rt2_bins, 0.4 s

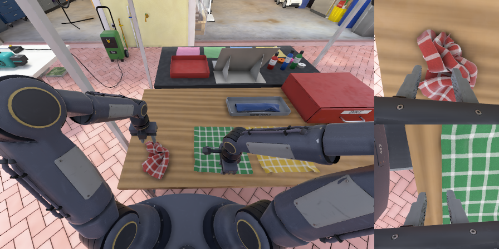R 274 -155 102, 0 0 -100, 100 0 0, 30. L 412 191 106, -1 0 -100, 0 -100 0, 46. Base. Head 0 52. Camera 48 0 693, 62 0 -78, 0 -100 0

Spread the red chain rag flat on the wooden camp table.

0 128 128 128 128 128 128 185 137 131 129 128 128 128 148 128 128 128 128 128
